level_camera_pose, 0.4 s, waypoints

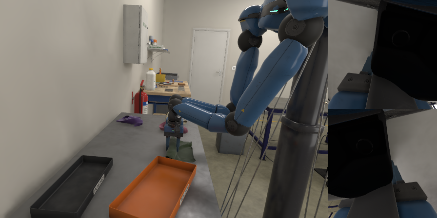R 78 452 1097, 0 100 0, -100 0 8, 39. L 69 453 982, 0 100 0, 100 0 -8, 40. Base. Camera 469, 1 24 97, 100 -5 0
R520613524500600500400500508039 L517613495500600500600500492040 B500500500

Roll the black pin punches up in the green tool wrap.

R520613524500600500400500508029 L517613495500600500600500492039
